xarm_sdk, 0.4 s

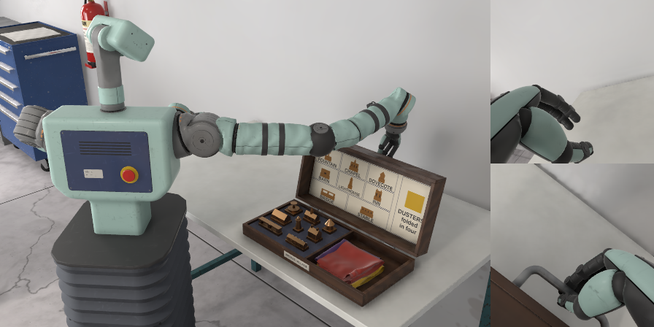R 247 -736 222, -22 50 -84, 63 -59 -51, 0, tips 13 34 103, 18 44 105, 4 41 103. L 496 -167 204, 33 -37 -87, -93 0 -36, 28, tips 12 -19 104, 18 -60 105, 3 -60 105. Base. Camera -1308 -501 953, 90 10 -43, 10 -99 -3
right.set_servo_cartesian([247.3, -736.2, 222.1, -148.5, -10.3, 40.5])
right.set_gripper_position(0)
right.move_thumb(13.3, 33.8, 103.2)
right.move_index(18.5, 43.7, 104.9)
right.move_middle(4.0, 40.8, 103.0)
left.set_servo_cartesian([496.2, -167.4, 204.0, -157.5, -20.4, -98.1])
left.set_gripper_position(291)
left.move_thumb(12.4, -19.4, 104.3)
left.move_index(17.7, -59.6, 104.9)
left.move_middle(3.3, -59.7, 105.1)
base.move(0.0, 0.0, 0.0)

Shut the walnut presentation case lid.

right.set_servo_cartesian([242.1, -730.0, 230.8, -150.9, -10.6, 40.9])
right.move_thumb(15.9, 55.2, 92.9)
right.move_index(15.7, 26.7, 96.4)
right.move_middle(4.3, 37.2, 100.5)
left.set_servo_cartesian([496.8, -167.7, 203.6, -157.6, -20.4, -98.1])
left.set_gripper_position(293)
left.move_thumb(12.5, -19.2, 104.3)
left.move_middle(3.3, -60.0, 105.1)
base.move(0.1, 0.0, 0.0)
